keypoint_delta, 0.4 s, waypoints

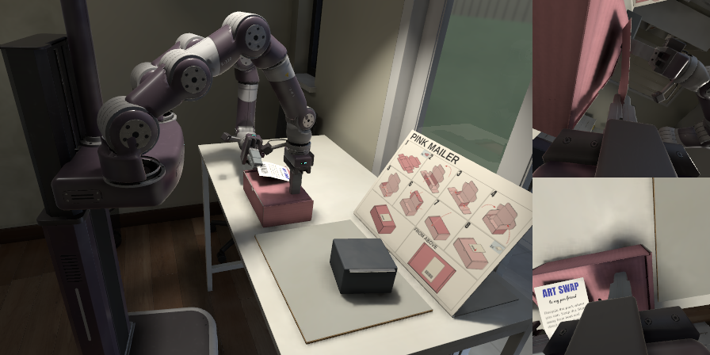R 106 530 953, 1 100 -1, 29 -1 -96, 0. L -9 494 1039, 23 11 -97, 23 -97 -5, 4. Base. Camera 1433, 2 46 89, 100 -4 0

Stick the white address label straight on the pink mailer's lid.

R500504501500500498500500498 L496520500499504500501496500 B500500500
